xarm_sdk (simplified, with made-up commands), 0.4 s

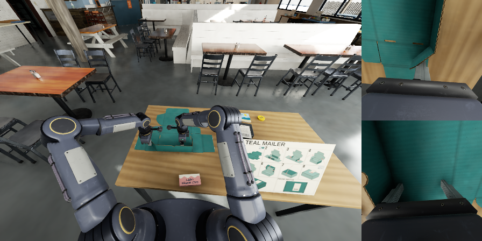R 546 -9 15, 0 0 -100, 100 -3 0, 100. L 500 208 58, 0 0 -100, -100 3 0, 0. Base. Head 0 46. Camera 51 1 744, 70 0 -72, 0 -100 0
right.set_servo_cartesian([546.1, -9.4, 14.8, 180.0, 0.1, 88.3])
right.set_gripper_position(776)
left.set_servo_cartesian([500.2, 208.4, 57.7, 179.7, 0.0, -91.8])
left.set_gripper_position(0)
base.move(0.0, 0.0, 0.0)
head.move(0.1, 45.9)

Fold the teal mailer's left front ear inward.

right.set_servo_cartesian([546.1, -9.7, 3.0, 180.2, 0.1, 88.3])
left.set_servo_cartesian([520.2, 147.9, 51.3, 179.9, 0.1, -91.8])
base.move(0.0, 0.1, 0.0)
head.move(0.2, 45.9)
